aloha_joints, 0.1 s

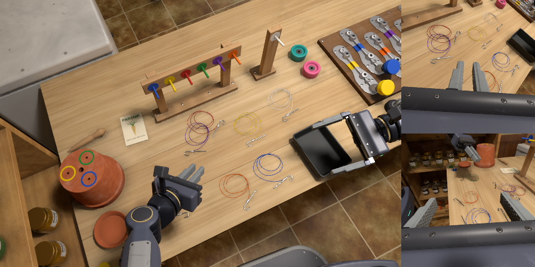R joints 16 23 -3 107 57 77 44, 435 -132 180, 9 97 -24, 100 -8 6, 110. L joints 36 17 25 112 47 34 89, 506 188 142, 52 -64 -57, -66 -72 21, 15. Torso joints 420. Camera 276 212 879, 40 -9 -91, -33 -94 -6
[0.627, 0.296, 0.431, 1.949, 0.819, 0.599, 1.549, 0.13, 0.280, 0.402, -0.047, 1.870, 1.001, 1.351, 0.769, 1.00, 0.420]

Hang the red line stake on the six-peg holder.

[0.391, 0.424, 0.321, 1.800, 0.560, 0.541, 1.798, 0.13, 0.280, 0.402, -0.047, 1.868, 1.000, 1.353, 0.770, 1.00, 0.420]
